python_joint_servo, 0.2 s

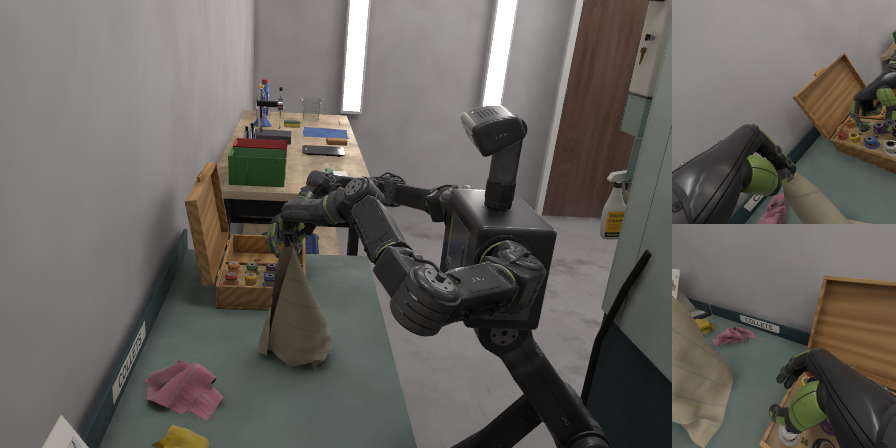R joints 67 63 -58 110 -92 53 -137, 496 -171 167, -8 57 -82, 98 19 4, 30, tips 15 24 125, 24 69 125, 6 69 126, -10 40 67, -21 39 59. L joints 103 46 -77 120 -116 64 -122, 489 58 293, 31 -25 -92, -83 40 -38, 0, tips 14 -42 124, 23 -45 124, 6 -46 125, -10 -43 56, -22 -42 51. Torso joints 397. Base. Camera 484 1286 792, -7 -93 -35, -100 5 7
right.servo_j([1.177, 1.103, -1.011, 1.924, -1.604, 0.932, -2.390])
right.gripper.move(0.030)
right.move_thumb(0.015, 0.024, 0.125)
right.move_index(0.024, 0.069, 0.125)
right.move_middle(0.006, 0.069, 0.126)
right.move_ring(-0.010, 0.040, 0.067)
right.move_little(-0.021, 0.039, 0.059)
left.servo_j([1.794, 0.802, -1.338, 2.092, -2.016, 1.111, -2.132])
left.gripper.move(0.000)
left.move_thumb(0.014, -0.042, 0.124)
left.move_index(0.023, -0.045, 0.124)
left.move_middle(0.006, -0.046, 0.125)
left.move_ring(-0.010, -0.043, 0.056)
left.move_little(-0.022, -0.042, 0.051)
torso.move(0.397)
base.move(0.000, 0.000, 0.000)

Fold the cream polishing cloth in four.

right.servo_j([1.202, 1.068, -1.038, 1.962, -1.737, 0.961, -2.259])
right.move_middle(0.006, 0.070, 0.126)
left.servo_j([1.752, 0.867, -1.348, 2.141, -2.052, 1.085, -2.129])
left.move_thumb(0.019, -0.073, 0.107)
left.move_index(0.018, -0.032, 0.117)
left.move_middle(0.004, -0.031, 0.115)
left.move_ring(-0.011, -0.043, 0.056)
